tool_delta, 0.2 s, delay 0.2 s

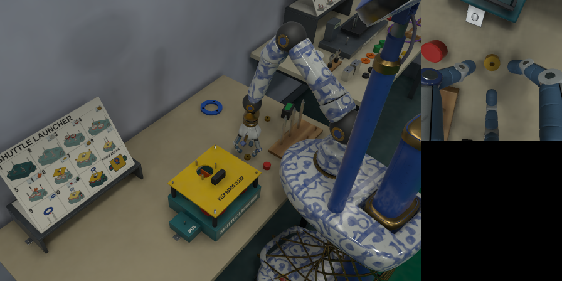R 159 1230 1202, 1 100 -1, -63 1 78, 51, tips 0 -34 147, 29 17 147, -29 17 146. Base. Camera 2022, 0 70 71, 100 0 0

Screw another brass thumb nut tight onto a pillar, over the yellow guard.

R501499516500500501490t500505500i495497500m504498500 B500500500
